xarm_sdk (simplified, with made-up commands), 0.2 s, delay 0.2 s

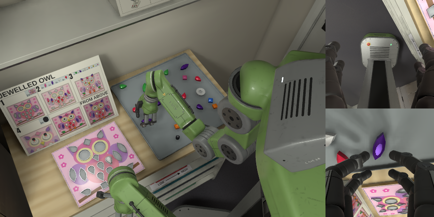R 391 -411 45, 17 11 -98, -51 86 0, 31, tips 18 -24 147, 18 23 147, -18 23 146, -18 -23 147. L 389 6 136, 0 0 -100, 0 -100 0, 126, tips 18 74 147, 18 -74 147, -18 -74 147, -18 74 147. Base. Camera 291 284 1224, 2 -54 -84, -99 -11 5
right.set_servo_cartesian([390.9, -410.8, 44.6, 179.7, 11.7, -149.6])
right.set_gripper_position(211)
right.move_thumb(18.3, -23.8, 147.1)
right.move_index(18.4, 23.5, 146.8)
right.move_middle(-18.4, 23.3, 146.5)
right.move_ring(-18.4, -23.2, 146.6)
left.set_servo_cartesian([388.7, 5.7, 135.5, -179.9, 0.1, 0.0])
left.set_gripper_position(850)
left.move_thumb(18.4, 74.0, 146.6)
left.move_index(18.4, -74.1, 146.5)
left.move_middle(-18.4, -74.1, 146.5)
left.move_ring(-18.4, 74.1, 146.5)
base.move(0.0, 0.0, 0.0)

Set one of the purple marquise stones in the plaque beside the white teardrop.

right.set_servo_cartesian([389.4, -413.3, 40.6, 179.9, 11.3, -149.1])
right.set_gripper_position(212)
right.move_thumb(18.3, -24.4, 147.0)
right.move_index(18.4, 23.4, 146.8)
right.move_middle(-18.4, 23.2, 146.5)
right.move_ring(-18.4, -23.3, 146.6)
left.set_servo_cartesian([388.7, 6.0, 135.6, -180.0, 0.1, 0.0])
base.move(0.0, 0.1, 0.0)
